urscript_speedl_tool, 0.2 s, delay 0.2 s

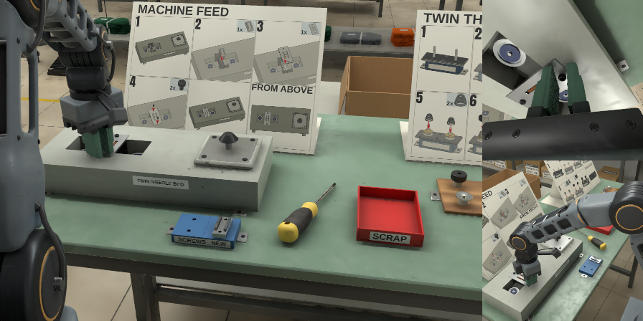R -264 441 872, 0 100 0, -66 0 -75, 14. Base. Camera 516, -1 48 88, 100 1 0

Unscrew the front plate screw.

speedl(in_tool([0.000, 0.000, 0.000, 0.01, 0.01, -1.95]), a=5)
rq_move(255)
set_base([0.000, 0.000, 0.00])
